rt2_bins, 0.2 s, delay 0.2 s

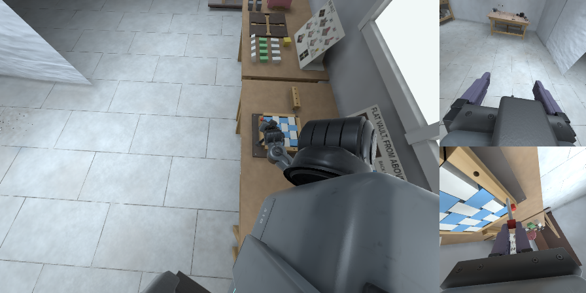R 151 -550 147, 22 -72 -66, 97 10 22, 16. L 567 426 578, 88 31 -35, 32 -95 -2, 94. Base. Head -62 69. Camera 186 -49 875, 17 -32 -93, -88 -47 0

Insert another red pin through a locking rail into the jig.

0 122 144 118 108 137 144 255 128 128 128 128 128 128 0 128 128 128 128 128
